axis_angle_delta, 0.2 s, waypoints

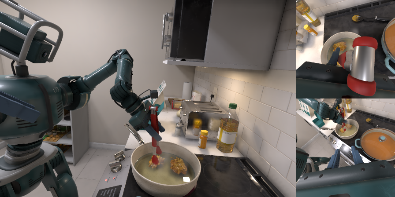R 401 -213 369, 31 73 -61, 92 -38 1, 36. L 558 125 212, 63 27 -72, 4 -95 -32, 36. Base. Camera 691 -378 470, -34 91 -24, 93 36 6

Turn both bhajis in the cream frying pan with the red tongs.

right position: -0.1 0.0 0.0
left position: -0.7 -1.1 -2.5; rotation: 0.99 0.08 0.14 7.2; gripper: 3.5
base: 0.0 0.0 0.0
